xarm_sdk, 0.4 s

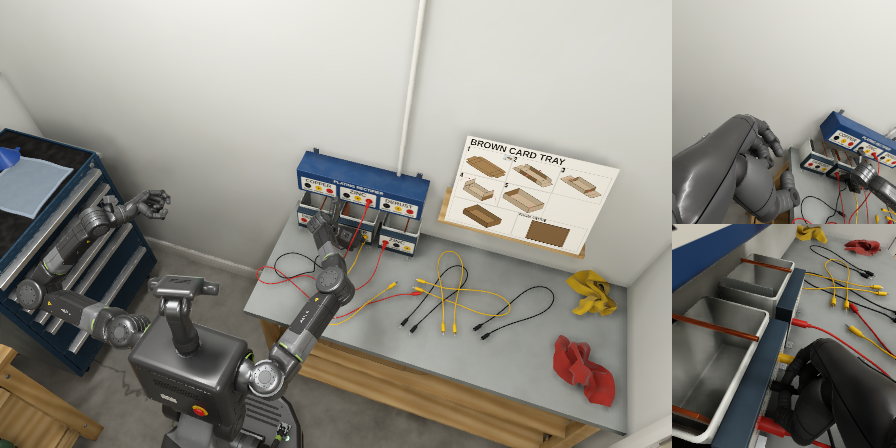R 717 -254 44, 46 6 -88, -6 -99 -10, 0, tips 15 36 106, 18 57 109, 6 45 63, -10 43 56, -22 42 51. L 423 266 371, 30 -85 -42, -94 -34 0, 10, tips 18 -29 106, 18 -65 108, 6 -43 74, -10 -40 66, -21 -39 60. Base. Camera -315 -560 1602, 56 20 -81, 33 -94 -1
right.set_servo_cartesian([717.3, -254.1, 43.8, -173.8, -27.1, -6.3])
right.set_gripper_position(0)
right.move_thumb(15.4, 36.2, 106.1)
right.move_index(18.3, 57.0, 108.6)
right.move_middle(6.2, 44.8, 62.7)
right.move_ring(-10.3, 43.2, 56.3)
right.move_little(-22.3, 41.8, 51.2)
left.set_servo_cartesian([423.3, 266.0, 370.7, 179.4, -65.0, -69.7])
left.set_gripper_position(88)
left.move_thumb(17.8, -29.0, 106.4)
left.move_index(17.5, -64.8, 107.7)
left.move_middle(6.4, -43.2, 74.0)
left.move_ring(-9.8, -40.0, 66.4)
left.move_little(-21.3, -39.5, 59.8)
base.move(0.0, 0.0, 0.0)

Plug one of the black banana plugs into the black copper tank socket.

right.set_servo_cartesian([717.8, -255.3, 41.9, -173.4, -27.1, -6.6])
right.set_gripper_position(28)
right.move_thumb(15.1, 33.3, 106.3)
right.move_index(18.3, 59.7, 108.9)
right.move_middle(6.2, 45.4, 62.2)
right.move_ring(-10.4, 43.2, 56.2)
right.move_little(-21.3, 41.3, 50.8)
left.set_servo_cartesian([423.6, 265.6, 370.8, 179.6, -64.9, -70.0])
left.set_gripper_position(89)
left.move_index(17.6, -64.9, 107.6)
left.move_middle(6.3, -43.4, 74.8)
left.move_ring(-9.8, -40.4, 66.3)
left.move_little(-21.1, -39.5, 60.2)
base.move(-0.1, 0.0, 0.0)
